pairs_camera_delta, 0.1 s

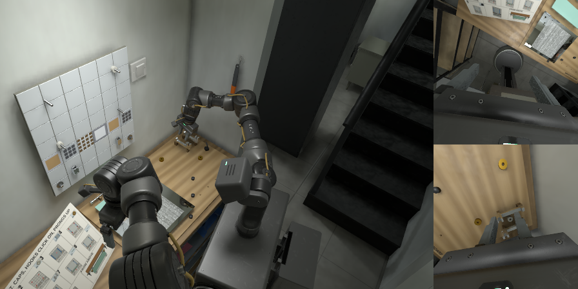R -175 -48 1676, -28 58 76, -73 -65 23, 36. L -253 219 867, -12 70 70, 35 -63 69, 110. Base. Camera 1315, 12 -70 -70

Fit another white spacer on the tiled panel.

R: position x=+5 y=+4 z=+55 rotation rx=-0.9 ry=+3.9 rz=-6.3 | L: position x=-1 y=+0 z=+0 rotation rx=+0.0 ry=+0.1 rz=-0.1
